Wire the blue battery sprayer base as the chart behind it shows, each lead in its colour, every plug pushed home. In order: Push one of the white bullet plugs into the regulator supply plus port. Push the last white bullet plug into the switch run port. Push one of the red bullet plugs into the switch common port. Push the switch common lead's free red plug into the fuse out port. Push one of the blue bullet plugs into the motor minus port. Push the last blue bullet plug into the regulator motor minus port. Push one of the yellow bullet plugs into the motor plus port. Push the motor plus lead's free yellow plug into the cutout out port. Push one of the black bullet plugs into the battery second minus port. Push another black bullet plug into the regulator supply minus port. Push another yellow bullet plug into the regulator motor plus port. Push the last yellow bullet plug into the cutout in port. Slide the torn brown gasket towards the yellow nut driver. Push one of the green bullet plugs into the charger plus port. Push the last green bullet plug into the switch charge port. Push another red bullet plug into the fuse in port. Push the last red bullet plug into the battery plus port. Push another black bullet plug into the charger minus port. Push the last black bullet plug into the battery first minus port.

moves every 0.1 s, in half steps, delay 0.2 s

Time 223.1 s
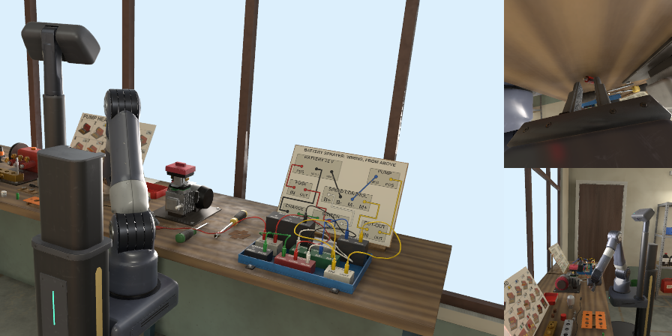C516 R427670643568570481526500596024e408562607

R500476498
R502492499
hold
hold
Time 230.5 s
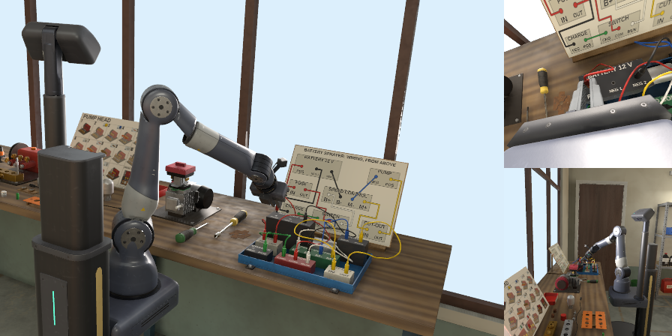C516 R528639631531570565590500457010e441554574

hold
R498500500
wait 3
R500506500
R500514500
R500516500
R500516500
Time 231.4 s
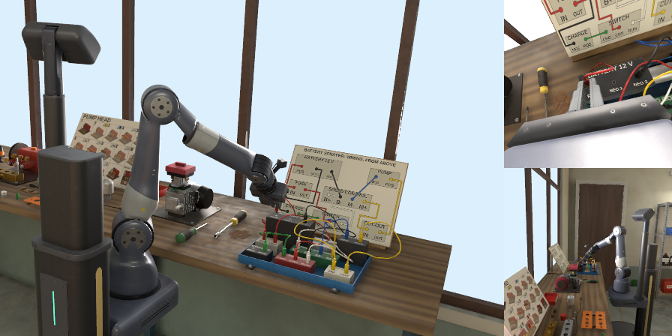C516 R528640631531570565590500457010e441554575

R500516498
R499520498
R498524500
R498528500
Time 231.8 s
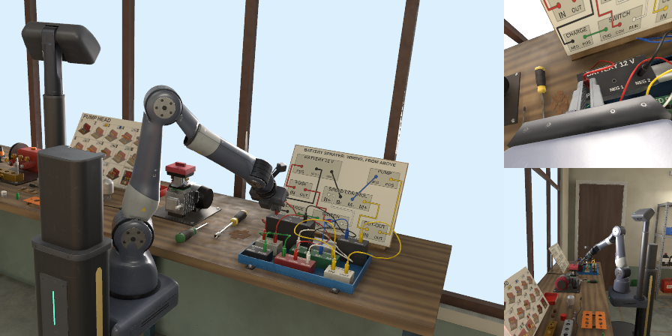C516 R528643631531569566590500457010e444555575

hold
hold
R500514500
R500508500
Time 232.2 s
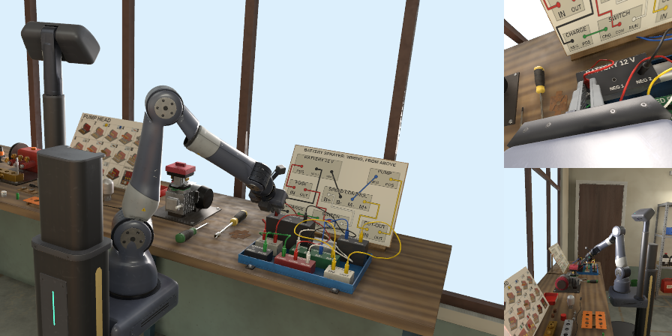C516 R528644631532568566590499457010e444555575

R500506500
hold
hold
R500500500500500500500
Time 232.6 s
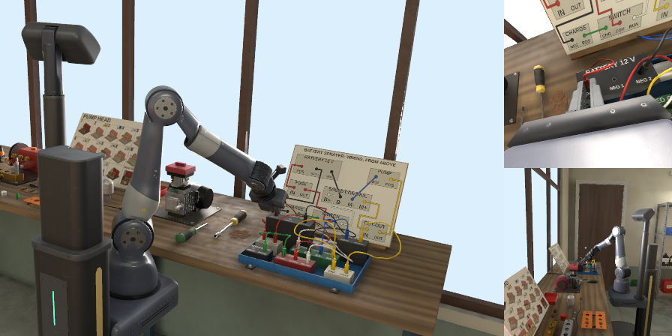C516 R528644631531569566591500457010e444555575

hold
hold
hold
R500500500500500500514
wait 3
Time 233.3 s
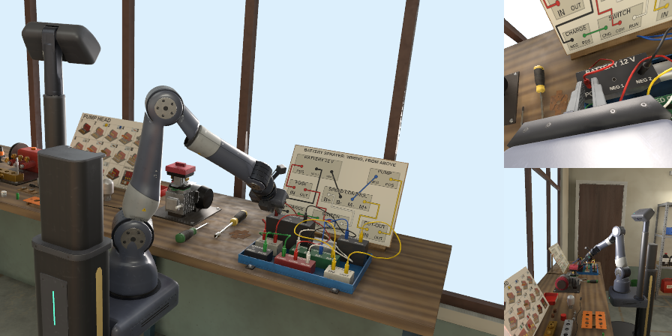C516 R528645631531569566591500458020e444555575

R499496496
R495484486500502498500
R485464476499502494500
R474436469495498486500
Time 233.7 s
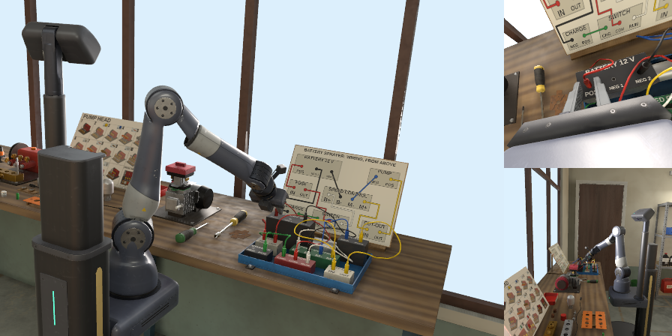C516 R528644630531569566590500457024e444555575

R459416472490490483504
R437410489484480482500
R419418512479470485500
R403432527475464486500
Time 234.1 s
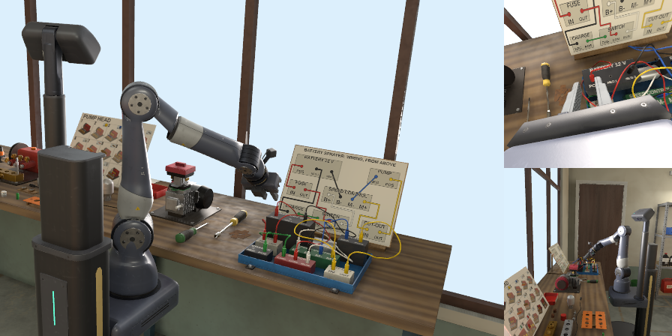C516 R520629625535569563592488462028e429553571

R395448537472460487500
R393464545471458491500
R392474549473458494500
R390482550473456494500
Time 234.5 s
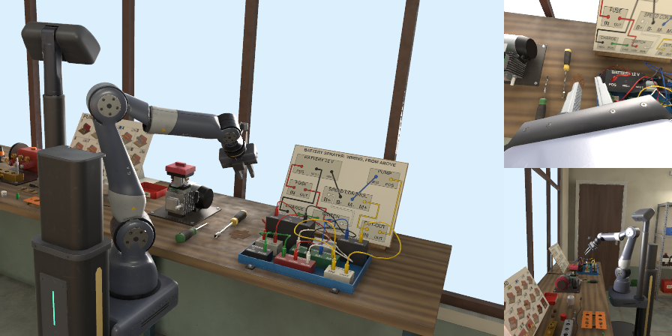C516 R499615631526577558596473492028e409554564

R390492550471454491500
R389500552471452491500
R389506552471452493500
R389512554469450491500
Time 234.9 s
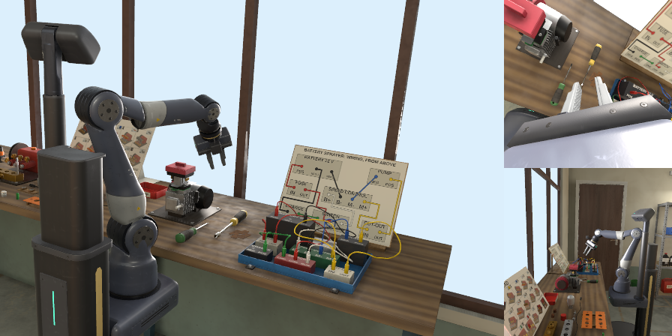C516 R472612642514588545588469534028e409556552

R391520554468452488500
R391526554467454484500
R391532552467456482500
R391540552468458480500
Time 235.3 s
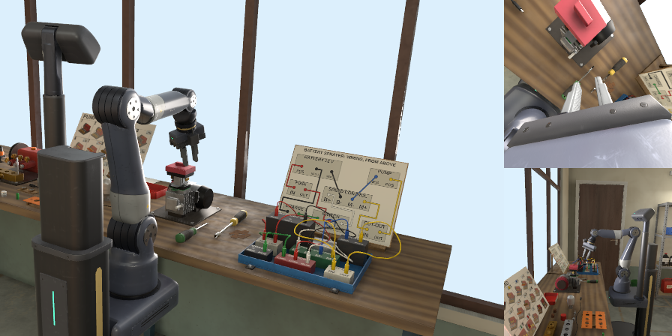C516 R451615652511595528570473566028e418554554

R393546551469462476500
R398552548471466473500
R401558546472470469500
R403566545475472465500
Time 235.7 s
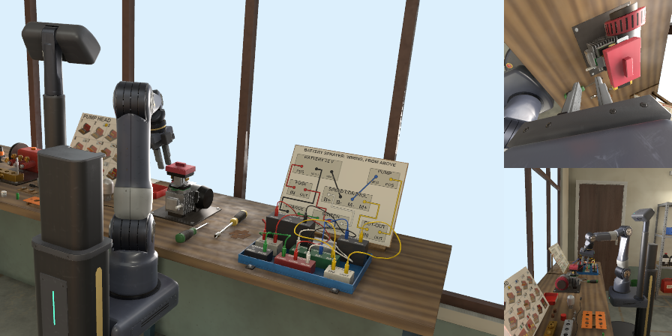C516 R428623663523597510543481588028e425553572

R407574544478474464500
R414580541480478464500
R421588539482482465500
R432594535485486466500
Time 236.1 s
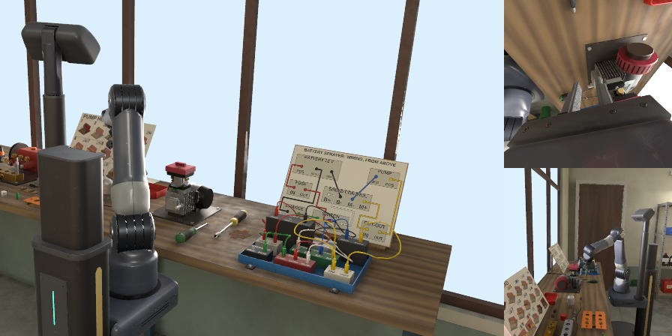C516 R407638673548588499519490598028e414558597

R443594532488488473500
R457584527492492482500
R472566522495494488500
R484546517
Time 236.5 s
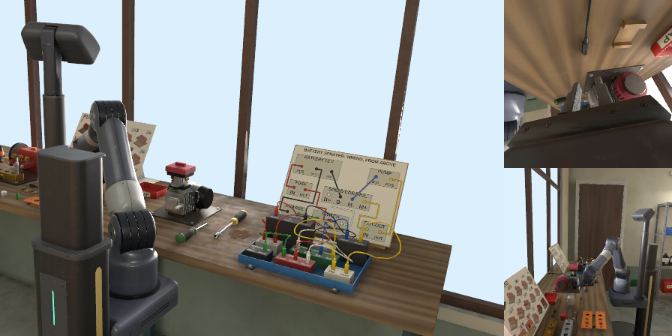C516 R392658681568574496508498600028e394573619

R492524508498500500500
R497508503
hold
hold
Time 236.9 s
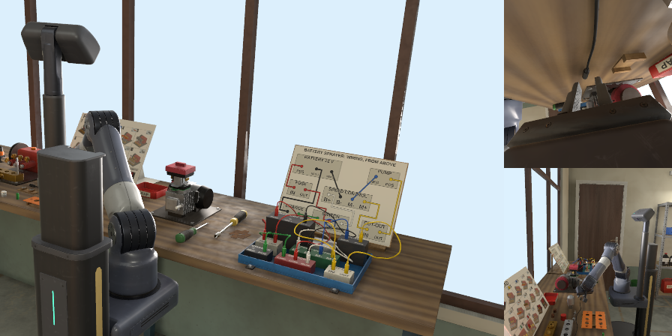C516 R389667684571571495506500600028e388582626

hold
hold
hold
R503498497
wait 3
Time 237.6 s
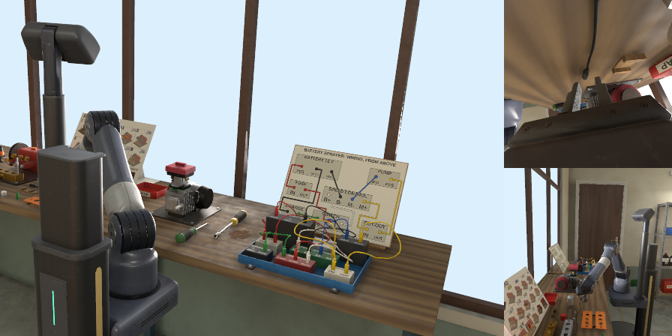C516 R389667684570571495506500600028e388582626

R504510501500502500500
R505518503
R504518501500502500500
R502510499
R500508498
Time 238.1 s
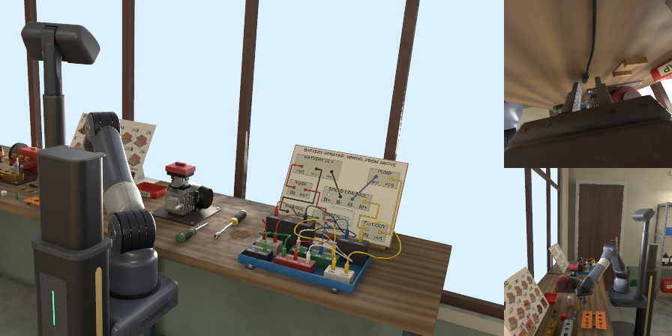C516 R389669685571571495507500600028e387584628

R500508498
R500508498
R502506499
R502506499500500500472
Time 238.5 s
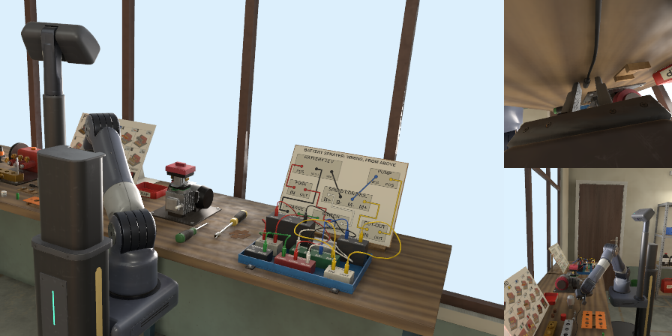C516 R389672685571571494508500600028e387585628

hold
hold
hold
hold
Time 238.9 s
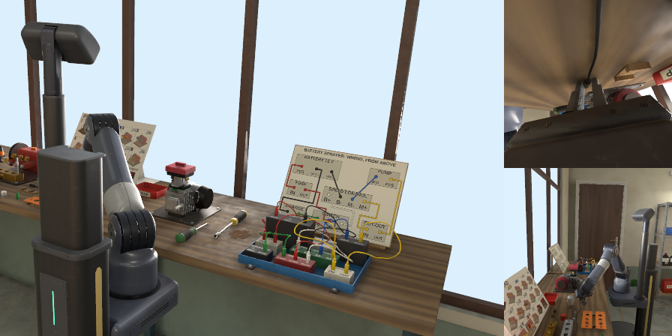C516 R389672684571570494508500600011e387585629

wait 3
R505492495501500502500
R511474488503500503500
R518440477505502503500
R526412469509502506500
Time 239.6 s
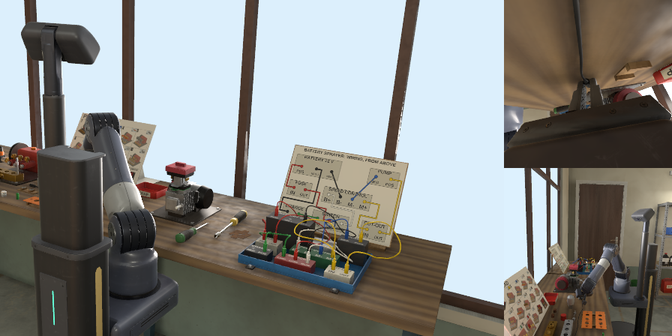C516 R390670684570571495508500600010e387584628

R540400462513504507500
R555398459513508507500
R565402458513510507500
R574408456513512507500
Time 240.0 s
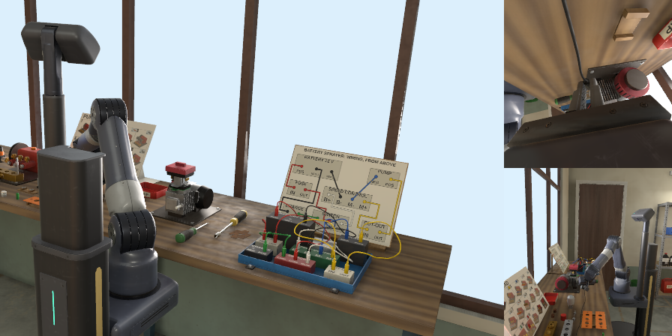C516 R397652677567574499510492599010e396571616

R581418451513514507500
R586428448513518505500
R593438446513522505500
R596446442511524505500
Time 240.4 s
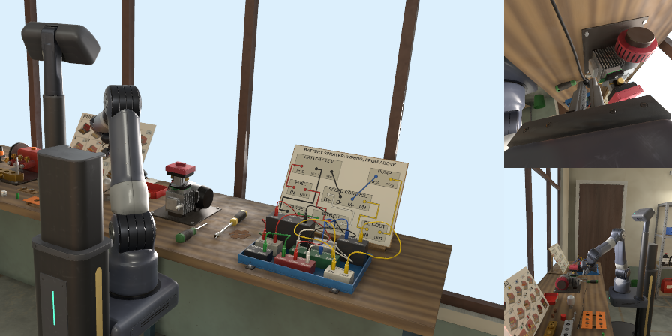C516 R414633667562579500521483596010e410558598

R599454439511524505500
R600464435510526509500
R600472431512530517500
R599478431514532526500
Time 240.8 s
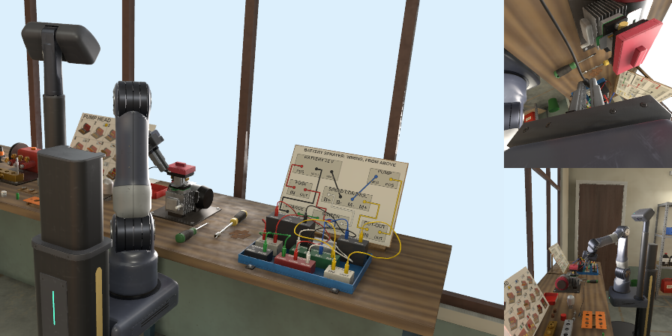C516 R438621652556582496541476588010e423553575

R594484432521534534500
R589490435526536537500
R585494436531534534500
R580498441534534531500
